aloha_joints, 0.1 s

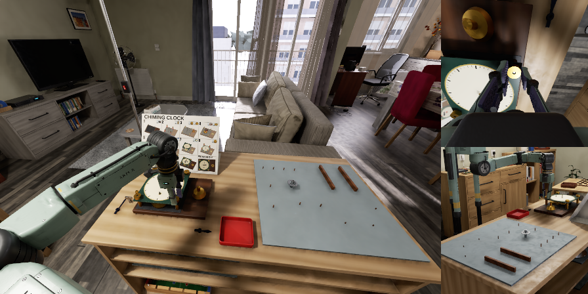R joints -67 96 84 111 -97 -93 56, 680 91 94, 0 0 -100, -98 18 0, 24. Torso joints 587. Base. Camera 243 -14 605, 82 -13 -56, -16 -99 0
[-1.168, 1.670, 1.472, 1.931, -1.698, -1.630, 0.980, 0.20, 0.587, 0.000, 0.000, 0.000]

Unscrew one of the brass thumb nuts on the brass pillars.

[-1.167, 1.684, 1.482, 1.931, -1.709, -1.616, 0.457, 0.12, 0.587, 0.000, 0.000, 0.000]
